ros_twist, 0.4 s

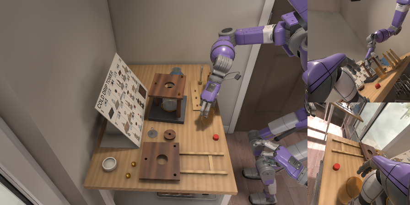R 467 38 92, 0 0 -100, 57 82 0, 71, tips 15 5 125, 24 91 126, 6 91 126, -10 40 65. L 294 283 95, 58 -53 -62, -46 42 -78, 73, tips 15 -3 125, 24 -91 126, 6 -90 125, -10 -40 66. Base. Camera 644 781 827, 9 -73 -68, -100 -7 -5

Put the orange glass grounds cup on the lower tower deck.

right_twist: {linear: {x: -0.002, y: 0.001, z: -0.043}, angular: {x: 0.00, y: 0.00, z: 0.00}}
right_gripper: {position: 0.076}
right_thumb: {thumb_x: 0.000, thumb_y: -0.011, thumb_z: -0.002}
right_index: {index_x: 0.000, index_y: 0.002, index_z: -0.002}
right_middle: {middle_x: 0.000, middle_y: 0.005, middle_z: 0.000}
right_ring: {ring_x: -0.001, ring_y: 0.000, ring_z: 0.002}
left_twist: {linear: {x: 0.000, y: 0.000, z: 0.000}, angular: {x: 0.00, y: 0.00, z: 0.00}}
left_gripper: {position: 0.073}
left_thumb: {thumb_x: 0.000, thumb_y: 0.000, thumb_z: 0.000}
left_index: {index_x: 0.000, index_y: 0.000, index_z: 0.000}
left_middle: {middle_x: 0.000, middle_y: 0.000, middle_z: 0.000}
left_ring: {ring_x: 0.000, ring_y: 0.000, ring_z: 0.000}
cmd_vel: {linear: {x: 0.000, y: 0.000}, angular: {z: 0.000}}
